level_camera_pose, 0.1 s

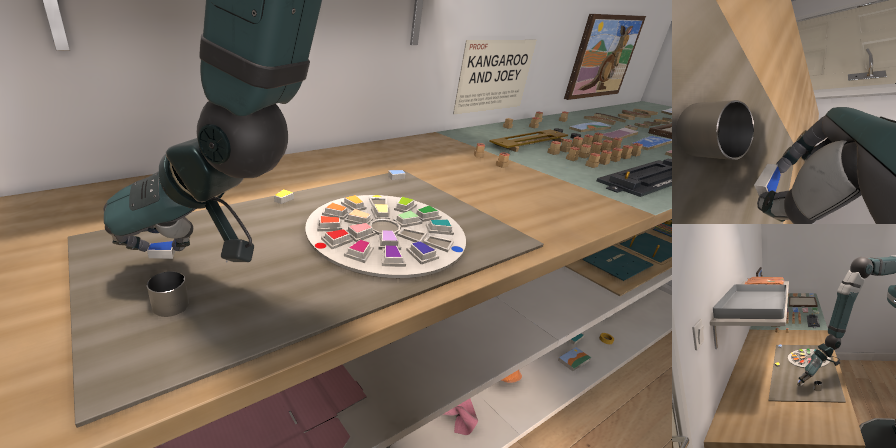R -210 274 435, -11 80 59, -99 -3 -16, 13, tips 15 28 125, 16 68 125, 6 44 68. Base. Camera 318, 2 48 88, 100 -4 0
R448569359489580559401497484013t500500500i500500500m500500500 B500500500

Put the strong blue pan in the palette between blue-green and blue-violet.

R454566360490580559401497487000t501506499i501494499m500501499
